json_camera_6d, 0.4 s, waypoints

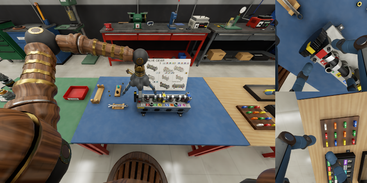R 863 107 481, 0 66 75, 79 -46 41, 39, tips 0 -29 179, 145 0 158, 0 29 178, -140 0 163. L 14 16 673, 1 67 75, -3 -75 67, 67, tips 0 45 179, 126 0 173, 0 -42 179, -117 0 177. Base. Head 10 48. Camera 690, 0 -66 -75
{"right": {"position": [0.863, 0.107, 0.481], "rotation": [-0.614, -0.588, 0.526, 0.789, -0.460, 0.407], "gripper": 0.039, "thumb": [0.000, -0.029, 0.179], "index": [0.145, 0.000, 0.158], "middle": [0.000, 0.029, 0.178], "ring": [-0.140, 0.000, 0.163]}, "left": {"position": [0.014, 0.016, 0.673], "rotation": [-1.000, 0.028, -0.014, -0.030, -0.746, 0.665], "gripper": 0.067, "thumb": [0.000, 0.045, 0.179], "index": [0.126, 0.000, 0.173], "middle": [0.000, -0.042, 0.179], "ring": [-0.117, 0.000, 0.177]}, "base": [0.000, 0.000, 0.000], "head": [0.176, 0.841]}

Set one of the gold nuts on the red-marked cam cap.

{"right": {"position": [0.863, 0.107, 0.481], "rotation": [-0.614, -0.587, 0.527, 0.789, -0.460, 0.407], "gripper": 0.039, "thumb": [0.000, -0.029, 0.179], "index": [0.145, 0.000, 0.158], "middle": [0.000, 0.029, 0.178], "ring": [-0.146, 0.000, 0.157]}, "left": {"position": [0.014, 0.008, 0.664], "rotation": [-1.000, 0.027, -0.014, -0.030, -0.746, 0.665], "gripper": 0.076, "thumb": [0.000, 0.048, 0.179], "index": [0.140, 0.000, 0.163], "middle": [0.000, -0.048, 0.179], "ring": [-0.143, 0.000, 0.160]}, "base": [0.000, 0.000, 0.000], "head": [0.176, 0.841]}
